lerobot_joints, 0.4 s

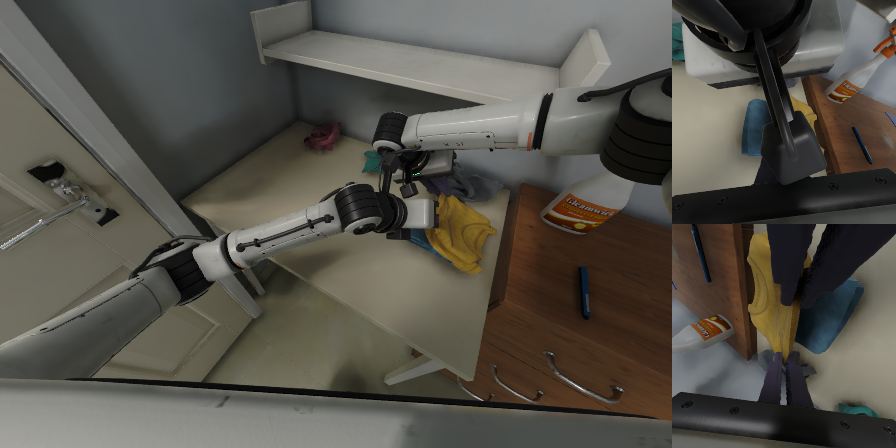R joints 99 13 -120 74 -107 96 80, 584 -251 909, 22 -67 -71, 40 72 -56, 8. L joints 51 7 -68 99 33 -57 66, 483 -195 911, 43 -69 -58, -40 -73 56, 8. Torso joints 346. Base. Head 3 52. Camera 145 4 1309, 62 3 -78, 5 -100 0
{"right_j1.pos": 98.9, "right_j2.pos": 13.1, "right_j3.pos": -119.8, "right_j4.pos": 74.4, "right_j5.pos": -107.4, "right_j6.pos": 96.1, "right_j7.pos": 80.0, "right_grip.pos": 6, "left_j1.pos": 50.5, "left_j2.pos": 7.1, "left_j3.pos": -67.7, "left_j4.pos": 99.1, "left_j5.pos": 32.8, "left_j6.pos": -57.3, "left_j7.pos": 66.0, "left_grip.pos": 6, "t1.pos": 346.1, "forward.pos": 0.0, "left.pos": 0.0, "turn_left.pos": 0.0, "pan.pos": 3.0, "tilt.pos": 51.5}

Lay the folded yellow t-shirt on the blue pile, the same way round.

{"right_j1.pos": 96.5, "right_j2.pos": 10.4, "right_j3.pos": -119.6, "right_j4.pos": 70.5, "right_j5.pos": -108.0, "right_j6.pos": 94.6, "right_j7.pos": 80.4, "right_grip.pos": 6, "left_j1.pos": 49.5, "left_j2.pos": 9.4, "left_j3.pos": -68.0, "left_j4.pos": 98.8, "left_j5.pos": 33.1, "left_j6.pos": -55.3, "left_j7.pos": 64.2, "left_grip.pos": 6, "t1.pos": 346.1, "forward.pos": -0.2, "left.pos": 0.0, "turn_left.pos": 0.0, "pan.pos": 3.1, "tilt.pos": 51.4}
